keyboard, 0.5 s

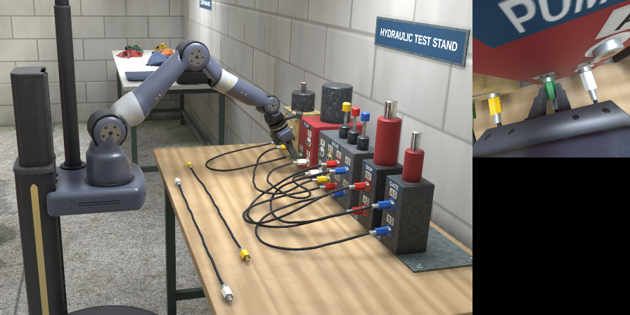R 227 628 2007, 48 87 12, 25 0 -97, 20. Base. Camera 694, 1 30 95, 100 -2 0

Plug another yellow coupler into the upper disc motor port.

> a4 r9 s1 z16 B -1 0 0.0
